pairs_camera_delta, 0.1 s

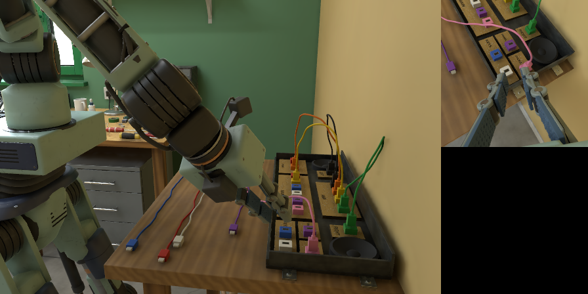R 84 102 581, 53 56 64, 83 -18 -53, 24. Base. Camera 384, -1 -96 -29

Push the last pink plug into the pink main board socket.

position x=-27 y=-10 z=+22 rotation rx=+6.1 ry=+6.4 rz=+9.6 | base forward=+0 left=+0 turn_left=+0.0
